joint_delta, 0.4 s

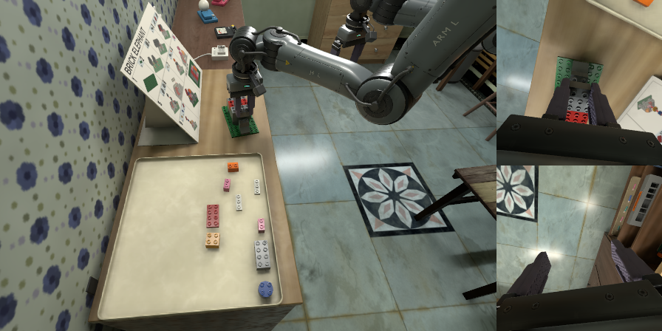R joints 15 -9 -31 78 7 -95 25, 463 7 127, 0 0 -100, 0 100 0, 94. L joints 5 3 18 86 34 -92 -63, 418 427 88, 0 0 -100, 19 98 0, 30. Torso joints 657. Base. Camera -139 708 609, 54 -29 -79, -45 -89 3

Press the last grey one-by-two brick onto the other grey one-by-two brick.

L510484522465484537490470 B500500500
